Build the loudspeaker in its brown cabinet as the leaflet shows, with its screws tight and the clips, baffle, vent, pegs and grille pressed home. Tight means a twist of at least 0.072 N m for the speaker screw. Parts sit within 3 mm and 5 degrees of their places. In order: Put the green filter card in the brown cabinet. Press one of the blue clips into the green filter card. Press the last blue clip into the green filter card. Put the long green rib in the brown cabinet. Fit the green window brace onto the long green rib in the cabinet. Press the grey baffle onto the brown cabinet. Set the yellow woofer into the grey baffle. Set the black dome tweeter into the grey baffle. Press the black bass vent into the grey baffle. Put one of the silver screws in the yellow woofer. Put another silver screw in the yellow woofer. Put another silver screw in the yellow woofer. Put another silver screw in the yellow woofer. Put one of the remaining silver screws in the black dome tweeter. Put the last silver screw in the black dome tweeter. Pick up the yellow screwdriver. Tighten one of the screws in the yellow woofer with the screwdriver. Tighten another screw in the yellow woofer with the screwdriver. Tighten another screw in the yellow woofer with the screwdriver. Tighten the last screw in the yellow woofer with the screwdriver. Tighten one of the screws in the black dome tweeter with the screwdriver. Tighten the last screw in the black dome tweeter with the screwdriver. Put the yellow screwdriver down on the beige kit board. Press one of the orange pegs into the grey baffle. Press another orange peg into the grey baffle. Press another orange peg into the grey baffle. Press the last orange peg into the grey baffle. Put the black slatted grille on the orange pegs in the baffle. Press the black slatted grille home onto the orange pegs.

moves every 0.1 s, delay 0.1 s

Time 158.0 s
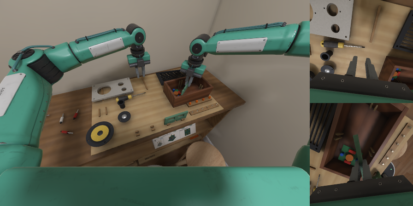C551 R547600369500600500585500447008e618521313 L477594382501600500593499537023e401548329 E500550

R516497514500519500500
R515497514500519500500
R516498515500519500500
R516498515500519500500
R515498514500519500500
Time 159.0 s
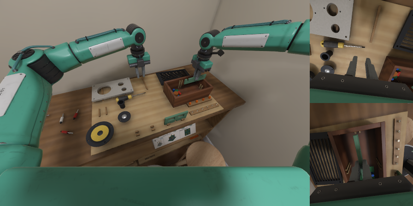C551 R563600384500600501537500407008e618521313 L477595382501600500593499537023e401548329 E500550

hold
R499509498
R499519498
R499525498e500519508
R499523499500500501500e503523507
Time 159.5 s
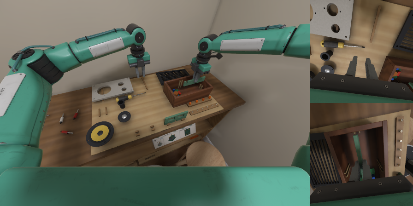C551 R562606384501600500536500407008e618523314 L477594382501600500593499537023e401548329 E500550

R499514499e502517505
hold
R499499498
hold
R500500499
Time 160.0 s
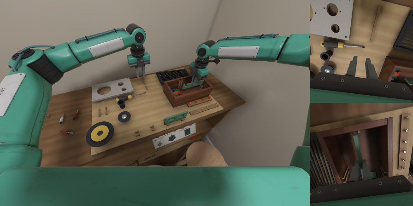C551 R562611383500600500536500407008e620528315 L477595382501600500593499537023e401548329 E500550

R503505501
R505512501
R504518500
R502521500500500499500
R500522499
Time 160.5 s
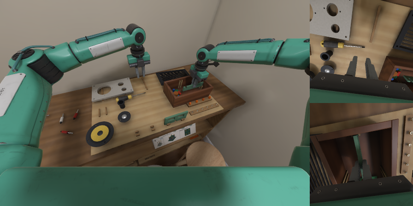C551 R564617384500600500537500407008e620531316 L477595382501600500593499537023e401548329 E500550

R499518499
R499510499
R500502499
hold
hold
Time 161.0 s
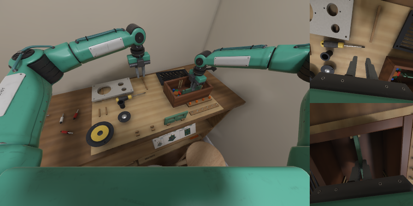C551 R564623384500600500536500407008e619535317 L477595382501600500593499537023e401548329 E500550

R500500499500500500514
hold
hold
R499499499
R499497499
R499489499e497495501
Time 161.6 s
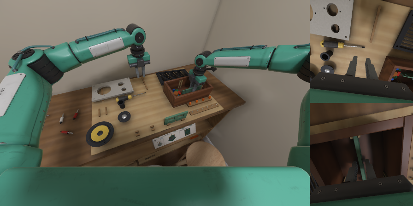C551 R564624384500600500536500407022e619535317 L477595382501600500593499537023e401548329 E500550

R499479497e498490499
R494467490e501484495
R488460481500500500510e503481492
R481465470e504481490
R477476461e503484491
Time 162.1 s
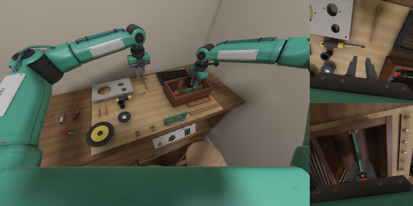C551 R562612380500600500537500407022e621528314 L477595382501600500593499537023e401548329 E500550

R473488455e502488493
R470495452e499489496
R469500450e497492499
R469500450e494492501
R469502450e491493504
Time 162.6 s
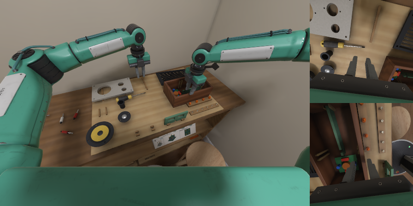C551 R548606358501600501536500407032e622521310 L477595382501600500593499537023e401548329 E500550

R470504451e488493506
R470507451e485494509
R472508454e482495511
R478507463e483497510
R484505474e487499508
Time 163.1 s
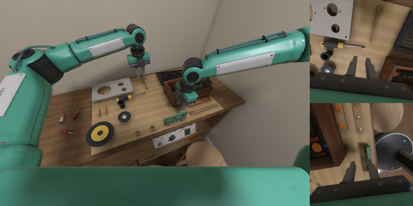C551 R533609333501600501537500407032e615516313 L477595382501600500593499537023e401548329 E500550

R492503487e493501505
hold
R500500499
hold
R500500499
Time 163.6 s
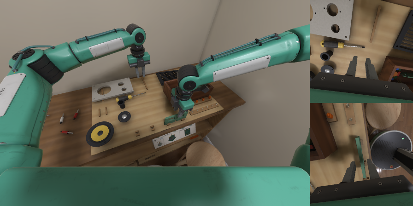C551 R529610326500600500537500407032e612516315 L477595382501600500593499537023e401548329 E500550

R500504499500501500500
R500510499
R499514499
R499516499
R500515499
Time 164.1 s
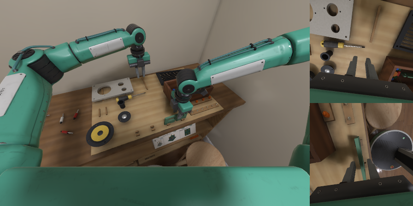C551 R529615326500600500536500407032e611518317 L477595382501600500593499537023e401548329 E500550

R500512499
R500506499
hold
hold
hold
R500499499500500500468
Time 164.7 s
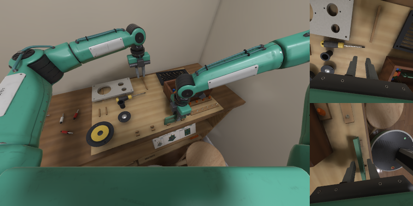C551 R529619326500600500536500407032e610521319 L477595382501600500593499537023e401548329 E500550

hold
hold
hold
hold
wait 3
R500494499
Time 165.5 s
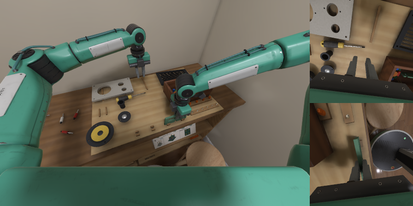C551 R529619326500600500536500407008e610521319 L477595382501600500593499537023e401548329 E500550

R500485499
R500473500e505486491
R500460501500499500500e507482487
R501453504500496500500e509480484
R504452508500492500500e511484483
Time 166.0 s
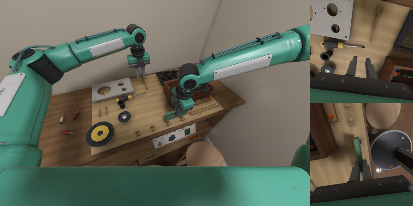C551 R529607327500600500537500407008e612516315 L477595382501600500593499537023e401548329 E500550

R506462513500488500500e511492488
R508479517500484500500e509502495
R509492521500482500500e506508500
R509498522500481500500e505511502
R509500522500480500500e504511503
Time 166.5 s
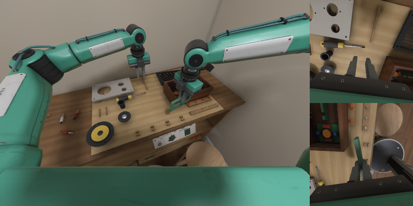C551 R533594335500600500560500420008e617512309 L477595382501600500593499537023e401548329 E500550

R509500521500480500500
R509499521501481500500
R509499522501481500500
R509499522501480500500
R509499522500480500500
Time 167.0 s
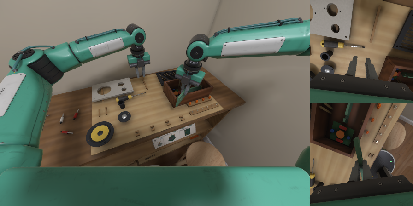C551 R537594347500600500584500446008e620518310 L477595382501600500593499537023e401548329 E500550

R509500521500480499500
R509499521500481500500e499506504
R509499521501481500500e498505504
R509499522501480500500e497506505
R509499522501480500500
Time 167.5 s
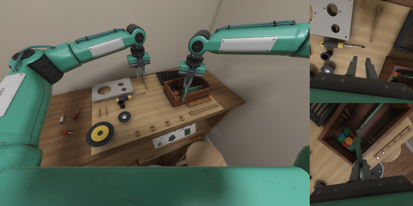C551 R542594359500600500598500478008e621522312 L477595382501600500593499537023e401548329 E500550

R509499522500481500500
R509499522500481500500
R509499521501480500500
R509499521501480500500
R509499521501481499500
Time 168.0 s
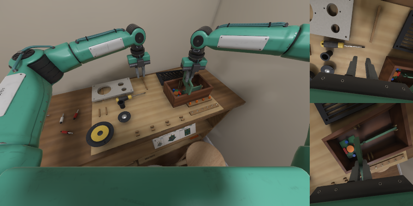C551 R547594371500600500599500514008e620526314 L477595382501600500593499537023e401548329 E500550

R507500518500484499500e493505507
R505502513500488500500e494502505
R503501508501492500500e496503504
Re498504503
hold
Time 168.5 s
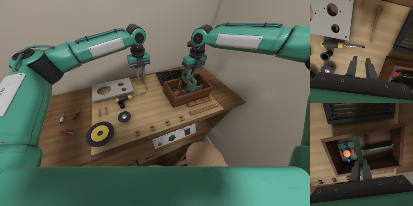C551 R550595379500600500593500536008e618528316 L477595382501600500593499537023e401548329 E500550

hold
hold
R500507499
R500516499
R500525499499500500500e496510506
R499529499
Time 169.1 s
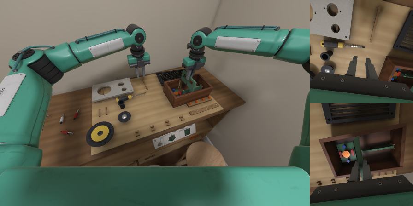C551 R550598379500600500593500536008e618530317 L477595382501600500593499537023e401548329 E500550

R499531499
R499531499
R500526499
R500520499
R499511499
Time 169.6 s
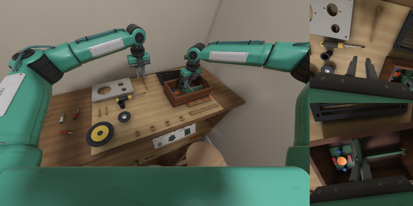C551 R550614379500600499593500536008e617537319 L477595382501600500593499537023e401548329 E500550

R499503499
hold
hold
R500501499500500500514 L491503501500499500540
R500499499 L481508504500498500540
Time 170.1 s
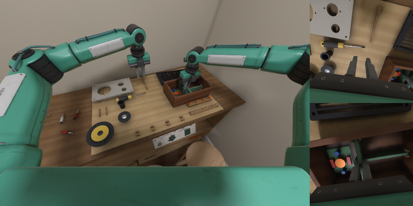C551 R550617379500600500593500537009e617538320 L476595382501600500593499537023e401548329 E500550

R499491499e498494500 L466515507500497500540
R498482498 L455520509500496500526
R497476492 L449522509500495500500
R497475483 L449522510500495500500
R495478468 L449522511501495500500e475510487
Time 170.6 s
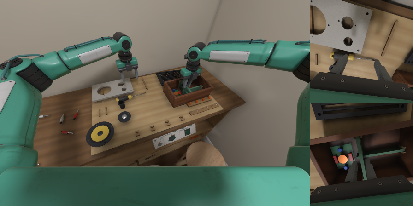C551 R550610377500600500593500537022e618535318 L456605386501600500590499544072e390553324 E500550

R492484456 L450523511501495500500e478508487
R490487449e513488486 L450523510500495500500
R490488449 L452521510500495500500
R490488449 L462516508500496500500
R490489449 L474512505500497501500
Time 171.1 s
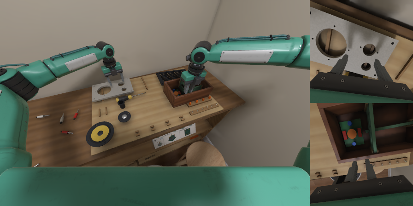C551 R546603357500600500593499537022e625529311 L433615391501600501586499551072e378558316 E500550

R491489448e507491490 L488505502
R491489448e505489491
R491489450500500500500e503490493
R491489453e503490494
R493491463 L500499500
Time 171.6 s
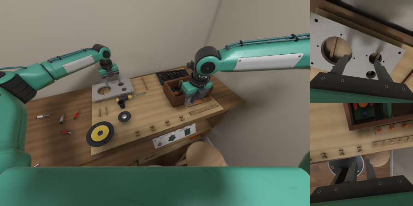C551 R541597328500600501593499537022e629524306 L425619393500600501585500553072e376559315 E500550

R495494475
R498497487
hold
hold
hold
L500507499
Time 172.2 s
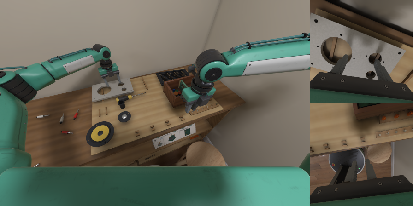C551 R539595319500600500593499536022e629521305 L425619393500600500585500553072e376559315 E500550

L500515499
L501519499
L501516499
L500510499
hold
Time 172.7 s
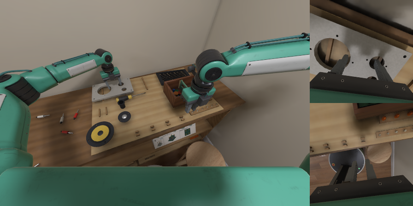C551 R539595320500600500593500537022e629521305 L426626393500600500585500553072e377563315 E500550

hold
hold
L501498499501500500460
L500499499501500500460
L500499499500500499460
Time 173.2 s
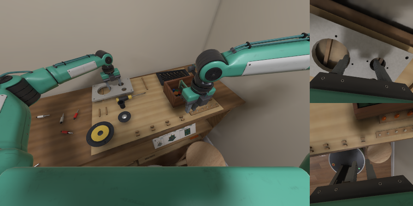C551 R539595320500600500593500537022e629521305 L426627393500600501585499553058e376563315 E500550

L501499499500500499490
L501499499500500500490
L500498499500500500490
L500493499
L500485499
L502474498500501500500
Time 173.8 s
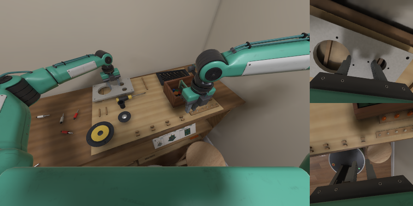C551 R539595319500600500593500537022e629521305 L426626393501600501585499553053e376563314 E500550

L506465498500504500500
L512467497500508500500
L519478496500513500500
L523489496500517500500e511494508
L526493496500519500500e514494511
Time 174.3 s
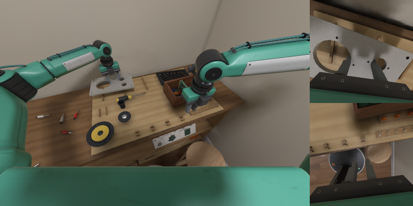C551 R539595320500600500593500537022e629521305 L430613392501600501590499543053e377558316 E500550

L526494495500519500500
L527496494500519501500
L527494495500519500500
L526495495500519500500
L525495495500519500500
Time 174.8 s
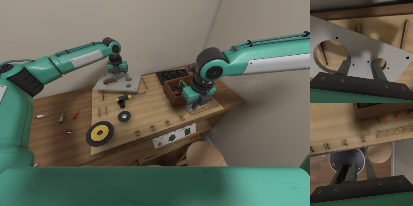C551 R539594319500600500593500537022e629521304 L442610391500600501599499513053e383556320 E500550

L526495495500519500500
L526495495500519500500
L526495495500519500500
L526495495500519501500e518496509
L527495495500519501500e519495509
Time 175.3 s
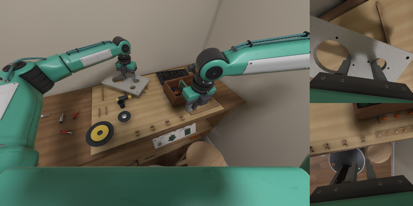C551 R539594319500600500593500537022e629521304 L457609389501600501597499474053e391556324 E500550

L526495495500519500500e519498509
L526496495500519500500e518501508
L526495495500518500500e520499508
L526494495500519500500e520499508
L526495495500519500500e520497507
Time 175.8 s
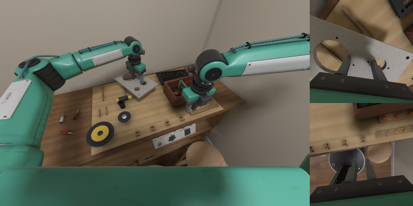C551 R539595319500600500593500537022e629521305 L471608387500600500582500443053e400555328 E500550

L526495495500519500500
L525495494500519500500
L526494495501519500500
L526495495501519500500
L525495495500519500500
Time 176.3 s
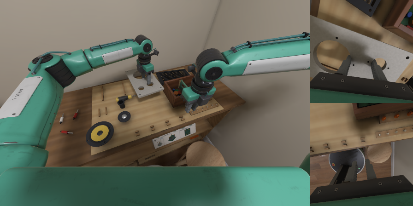C551 R539594319500600500593500537022e629521304 L485606385501600501557500418053e409554332 E500550

L525495495500519500500
L525495495500519500500
L525495495501518500500
R499499499 L526494495501518500500e522496503
L526494495501519500500e524495503
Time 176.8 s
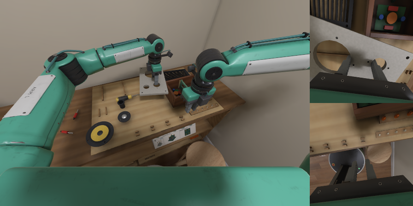C551 R539594319500600500593500537022e628521304 L499604383501600501525500403053e420553334 E500550

L525495495500519500500e525497503
L525496495500519500500
L525495495500519500500
L525495494501519500500
L525494495501519500500
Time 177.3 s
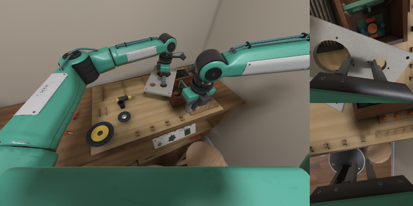C551 R539595320500600500593500537022e628521305 L511603382501600501493501400053e432552336 E500550

L525494495501519500500
L525495495500519500500
L525495495500519500500
L525495495500519500500
L525495494501519500500e527497497
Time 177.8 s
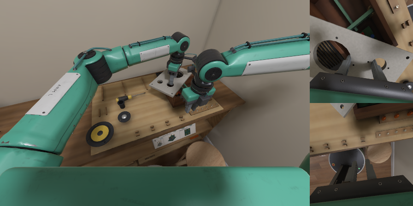C551 R539595319500600500593500537022e628521305 L525601380500600501459501409053e445552336 E500550

L525495494501518500500e527497496
L525495495501518500500e528498495
L525495495500519499500e527497494
L524496495500519499500
L522499496501517500500
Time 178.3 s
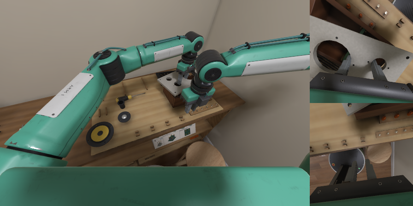C551 R539595319500600500593500537022e628521305 L540600378501600501428501431053e459550334 E500550

L517504496501513500500
L509511497501507500500
L502511499
L499505499
hold
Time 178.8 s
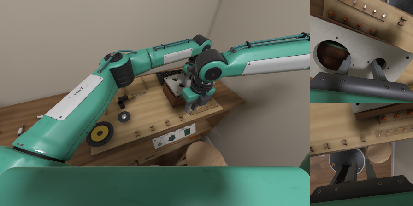C551 R539595320500600500593500537022e628521305 L548603377500600501416501446053e466552332 E500550

hold
hold
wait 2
L497497499
hold
hold
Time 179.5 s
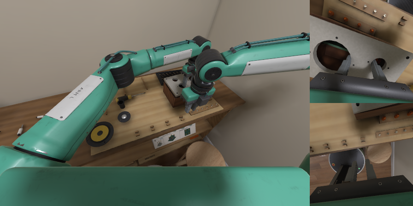C551 R539595320500600500593500537022e628521305 L548604377500600501416501446053e466552332 E500550

L499498499500501500500
hold
L500499498
L501501498500501499500
L501505498499502499500
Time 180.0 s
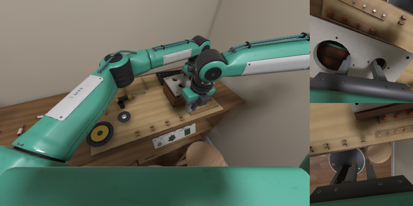C551 R539595320500600500593500537022e628521305 L547604377500600501415501447053e466552332 E500550

L501507499
L500506499
L499503499
hold
hold
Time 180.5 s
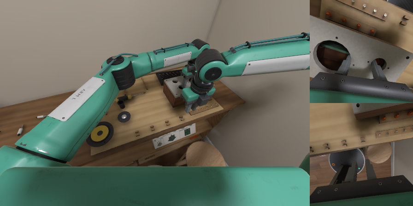C551 R539595320500600500593500537022e628521305 L548607377501600500415501448053e467555332 E500550

hold
L499503499
L499508499
L499512499
L499516499
L499516499500500500500
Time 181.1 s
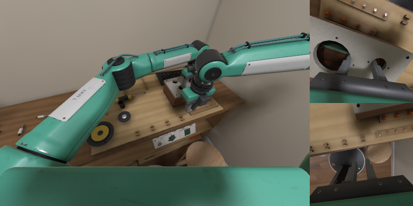C551 R539595320500600500593500537022e628521306 L548608378501600501414501448053e468556332 E500550

L499514500
L499509500
L499503500
L499498500
L499493500e502494499
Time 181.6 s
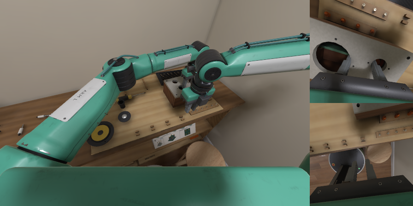C551 R539595320500600500593500537022e628521306 L549609378501600501414501450052e468556332 E500550

hold
L498492498
hold
L498493498
hold
